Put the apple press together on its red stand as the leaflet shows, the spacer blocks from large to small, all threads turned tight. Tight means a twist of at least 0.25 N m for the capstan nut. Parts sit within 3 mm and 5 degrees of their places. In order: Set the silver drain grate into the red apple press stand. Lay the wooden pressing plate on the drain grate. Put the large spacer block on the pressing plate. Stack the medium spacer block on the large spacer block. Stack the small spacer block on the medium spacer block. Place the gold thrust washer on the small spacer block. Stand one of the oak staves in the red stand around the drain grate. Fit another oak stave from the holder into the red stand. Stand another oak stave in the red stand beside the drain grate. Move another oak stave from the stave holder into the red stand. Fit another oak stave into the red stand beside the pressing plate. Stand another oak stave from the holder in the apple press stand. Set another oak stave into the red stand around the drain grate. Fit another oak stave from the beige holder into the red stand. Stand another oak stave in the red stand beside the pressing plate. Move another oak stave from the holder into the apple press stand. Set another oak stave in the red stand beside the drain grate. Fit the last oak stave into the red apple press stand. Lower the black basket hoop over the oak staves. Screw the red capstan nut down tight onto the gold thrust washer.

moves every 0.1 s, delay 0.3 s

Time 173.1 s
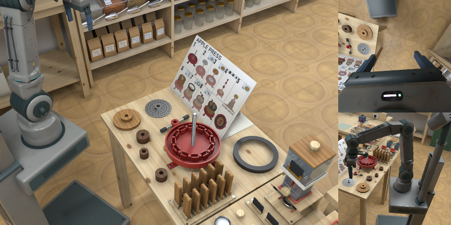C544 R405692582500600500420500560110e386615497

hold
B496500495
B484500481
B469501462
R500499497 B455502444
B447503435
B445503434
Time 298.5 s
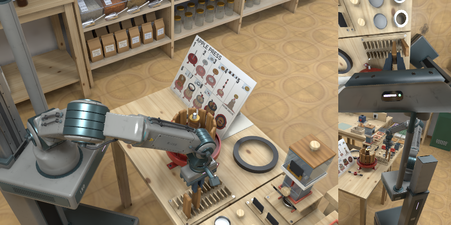C544 R522747420500600500414500449011e449643398

R507488529500534500500
R507490529500534500500
R507492529500534500500
R507492529500534500500
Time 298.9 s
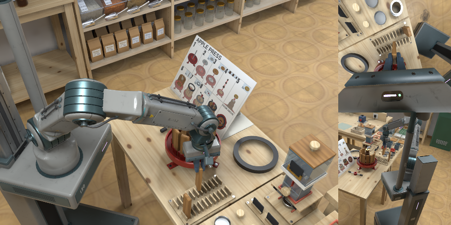C544 R525738432500600500401500488011e451638408

R506492529500534500500
R506492530500534500500
R507493531501534500500
R508494534501534500500
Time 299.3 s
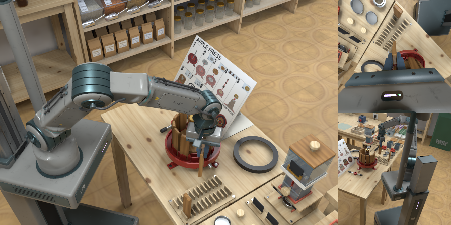C544 R528734444500600500407500536011e454635419

R509496536500529500500
R509499537500520500500
R507506530500511500500
R504513516
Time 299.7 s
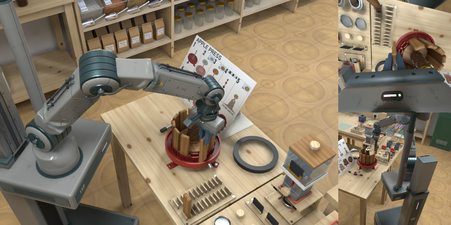C544 R530732456500600500431499572011e457634427

R501513505
hold
R500501500
hold
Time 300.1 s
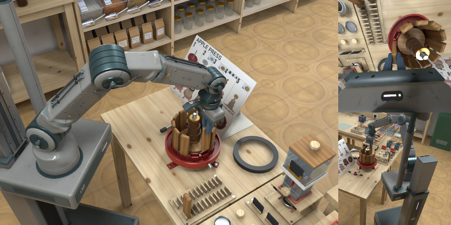C544 R533734468500600500446500584011e462636434

hold
R499506499500501500500e503503496
R499513499
R500517499
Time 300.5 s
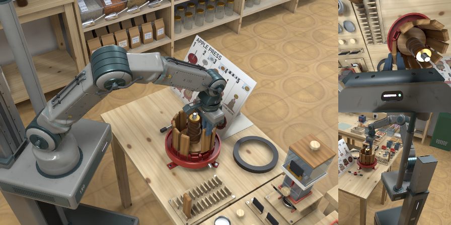C544 R533736468500600500446500584011e462637434

R500516500
R500514500
R500511500
R500506500
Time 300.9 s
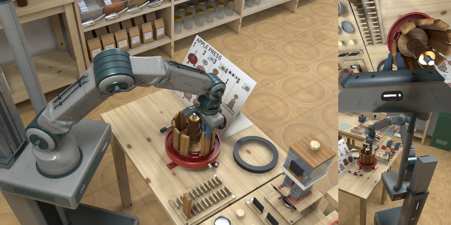C544 R533741468500600500447500585011e465639433

hold
hold
R500500500
R500500500500500500513
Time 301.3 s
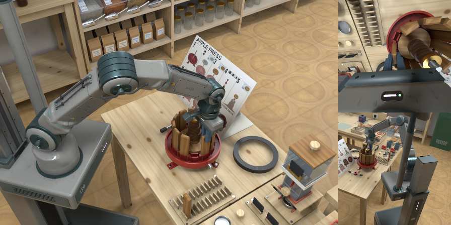C544 R533745468500600500447500585011e466640433

hold
hold
hold
R500498500
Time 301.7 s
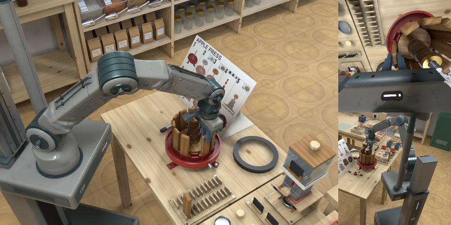C544 R533745468500600500447500585024e466640433

R500489500
R499477499
R497468493500498500500
R495467485500495500500
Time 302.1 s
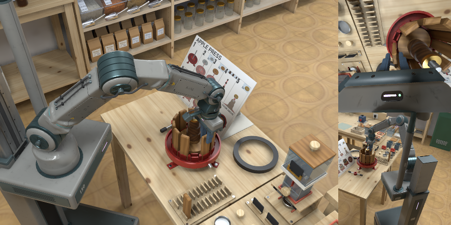C544 R533744468500600500447500585024e466640433

R491477472500486500500
R486490462500476500500
R485500459500469500500
R487505462500466500500
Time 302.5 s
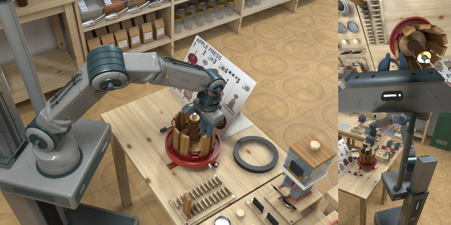C544 R532732464500600500442500582024e460635432

R488508465500465500500e489503472
R488509466500465501500e490504471
R488510465500465500500e490505473
R488511466499465500500e489505474
